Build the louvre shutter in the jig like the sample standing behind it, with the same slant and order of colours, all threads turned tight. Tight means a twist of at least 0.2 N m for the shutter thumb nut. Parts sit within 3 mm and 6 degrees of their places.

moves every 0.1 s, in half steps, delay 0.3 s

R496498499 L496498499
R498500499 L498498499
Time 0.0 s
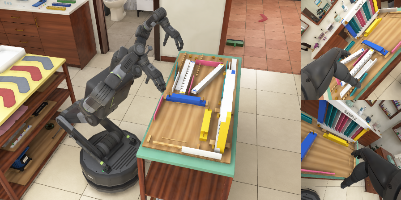C539 R505725566500600500583500444096t515488623i521606624m504606625r487607622l472604602e440702519 L533717662500600500417500555096t515512623i521394624m504394625r487393622l472396602e483720725

hold
Re498494499 L498498499e502496507
Le500492511
R496498499e494484498 Le499490513
Re497486497 L496502499e501490513
Re495482496 Le501488513
Re493476497 Le502484518
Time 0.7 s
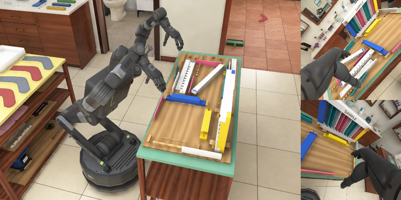C539 R505725567500600500583500445096t515488623i521606624m504606625r487607622l472604602e440701519 L533717662500600500417500555096t515512623i521394624m504394625r487393622l472396602e483719726

Re493474497 Le502484518
Re493472497 Le502482518
Re492470499 L498500499e504482519
R498500499e492468499 Le504480519
Re492466499 Le504480519
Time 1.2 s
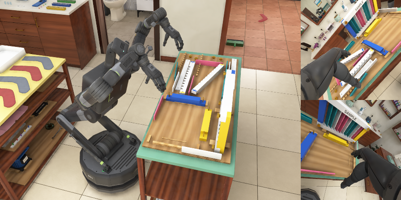C539 R505725566500600500583500445096t515488623i521606624m504606625r487607622l472604602e438695518 L533717662500600500417500555096t515512623i521394624m504394625r487393622l472396602e483716730

Re491466501 Le504480519
Re493466502 Le504482517
Re493468502 Le504484517
Re495466502 Le503482516
Re495466502 Le499480515
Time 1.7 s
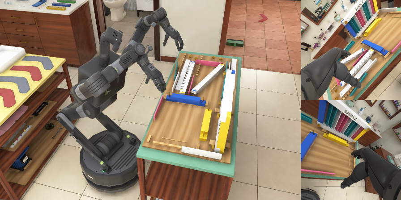C539 R505725566500600500583500444096t515488623i521606624m504606625r487607622l472604602e436687518 L533717663500600500417499555096t515512623i521394624m504394625r487393622l472396602e483710735

Re495468502 Le497476514
Re497468503 Le492472514
Re497466503 Le486464514
Re499466504 L499496497e482458514
Re499466504 Le478454513
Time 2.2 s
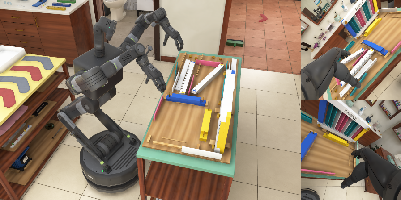C539 R505726567500600500583500445096t515488623i521606624m504606625r487607622l472604602e434679518 L533717663500600500417500555096t515512623i521394624m504394625r487393622l472396602e483705738

Re500470504 Le479454511
R498498499e500472504 Le481456510
Re500472504 Le483458511
Re503472503 L498496499e484458509
R499498497e503476503 Le486460508
